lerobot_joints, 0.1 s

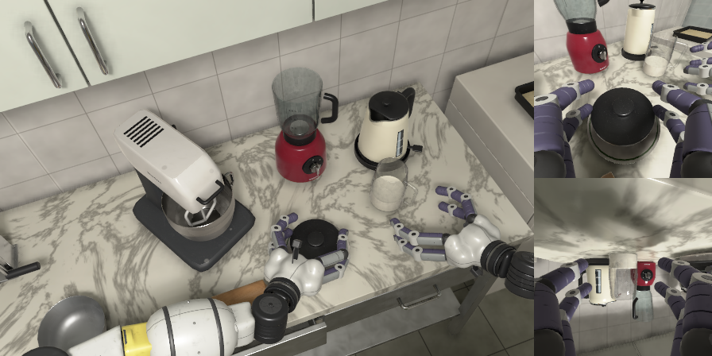R joints 77 55 -84 122 -152 44 151, 820 -183 975, 79 45 -42, -49 87 -1, 147, tips 29 -86 235, 29 86 235, -29 86 235, -29 -86 235. L joints 102 47 -112 127 -163 48 0, 789 124 989, 81 -43 -41, -47 -88 0, 121, tips 29 73 234, 29 -73 234, -29 -82 234, -29 82 234. Torso joints 571. Camera 116 209 2230, 58 2 -81, -8 -99 -9
{"right_j1.pos": 77.4, "right_j2.pos": 55.1, "right_j3.pos": -84.2, "right_j4.pos": 122.3, "right_j5.pos": -151.6, "right_j6.pos": 43.7, "right_j7.pos": 151.1, "right_grip.pos": 73, "right_thumb_x.pos": 29.5, "right_thumb_y.pos": -86.0, "right_thumb_z.pos": 234.8, "right_index_x.pos": 29.5, "right_index_y.pos": 86.3, "right_index_z.pos": 234.9, "right_middle_x.pos": -29.5, "right_middle_y.pos": 85.8, "right_middle_z.pos": 234.7, "right_ring_x.pos": -29.5, "right_ring_y.pos": -86.0, "right_ring_z.pos": 234.6, "left_j1.pos": 102.2, "left_j2.pos": 46.9, "left_j3.pos": -112.2, "left_j4.pos": 126.6, "left_j5.pos": -162.9, "left_j6.pos": 47.9, "left_j7.pos": -0.1, "left_grip.pos": 60, "left_thumb_x.pos": 29.5, "left_thumb_y.pos": 73.4, "left_thumb_z.pos": 234.4, "left_index_x.pos": 29.5, "left_index_y.pos": -72.9, "left_index_z.pos": 234.4, "left_middle_x.pos": -29.5, "left_middle_y.pos": -81.9, "left_middle_z.pos": 233.9, "left_ring_x.pos": -29.5, "left_ring_y.pos": 81.9, "left_ring_z.pos": 233.9, "t1.pos": 571.2}

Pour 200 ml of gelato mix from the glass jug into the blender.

{"right_j1.pos": 77.5, "right_j2.pos": 55.0, "right_j3.pos": -84.3, "right_j4.pos": 122.3, "right_j5.pos": -151.3, "right_j6.pos": 43.7, "right_j7.pos": 151.0, "right_grip.pos": 73, "right_thumb_x.pos": 29.5, "right_thumb_y.pos": -86.8, "right_thumb_z.pos": 234.6, "right_index_x.pos": 29.5, "right_index_y.pos": 87.1, "right_index_z.pos": 234.6, "right_middle_x.pos": -29.5, "right_middle_y.pos": 85.8, "right_middle_z.pos": 234.8, "right_ring_x.pos": -29.5, "right_ring_y.pos": -85.6, "right_ring_z.pos": 234.6, "left_j1.pos": 102.3, "left_j2.pos": 46.9, "left_j3.pos": -112.3, "left_j4.pos": 126.5, "left_j5.pos": -162.6, "left_j6.pos": 47.8, "left_j7.pos": -0.2, "left_grip.pos": 60, "left_thumb_x.pos": 29.5, "left_thumb_y.pos": 73.5, "left_thumb_z.pos": 234.4, "left_index_x.pos": 29.5, "left_index_y.pos": -73.4, "left_index_z.pos": 234.1, "left_middle_x.pos": -29.5, "left_middle_y.pos": -22.9, "left_middle_z.pos": 226.0, "left_ring_x.pos": -29.5, "left_ring_y.pos": 22.9, "left_ring_z.pos": 225.9, "t1.pos": 571.3}
